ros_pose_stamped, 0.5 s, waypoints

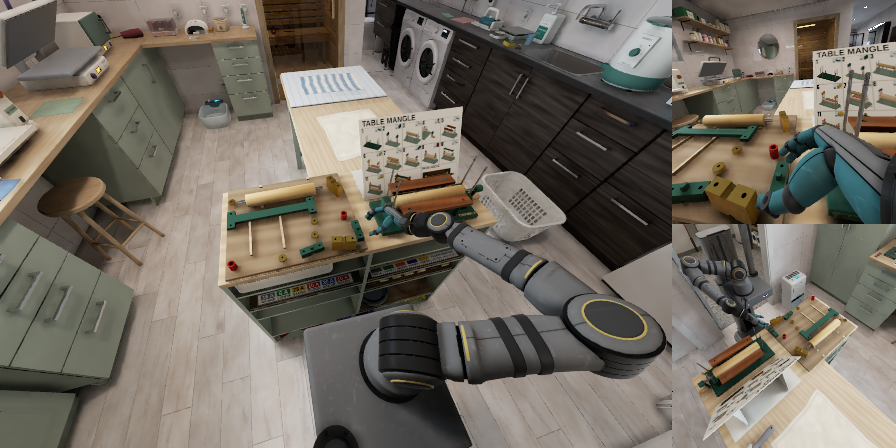R 422 -65 113, 13 76 -64, 99 -16 0, 52, tips 13 7 104, 18 72 106, 3 72 105. Base. Head -13 52. Camera 12 141 685, 60 -14 -79, -23 -97 0
pose: {position: {x: 0.4223, y: -0.0653, z: 0.1129}, orientation: {x: -0.692, y: -0.586, z: -0.322, w: 0.273}}
gripper: {position: 0.0518}
thumb: {thumb_x: 0.0126, thumb_y: 0.0073, thumb_z: 0.1045}
index: {index_x: 0.0178, index_y: 0.0719, index_z: 0.1056}
middle: {middle_x: 0.0032, middle_y: 0.0716, middle_z: 0.1049}
base: {forward: 0.0000, left: 0.0000, turn_left: 0.000}
head: {pan: -0.229, tilt: 0.906}

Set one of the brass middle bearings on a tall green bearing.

pose: {position: {x: 0.4212, y: -0.0066, z: 0.1177}, orientation: {x: -0.692, y: -0.586, z: -0.322, w: 0.273}}
gripper: {position: 0.0517}
thumb: {thumb_x: 0.0134, thumb_y: 0.0066, thumb_z: 0.1045}
index: {index_x: 0.0178, index_y: 0.0721, index_z: 0.1056}
middle: {middle_x: 0.0032, middle_y: 0.0714, middle_z: 0.1049}
base: {forward: 0.0000, left: 0.0001, turn_left: 0.000}
head: {pan: -0.230, tilt: 0.906}
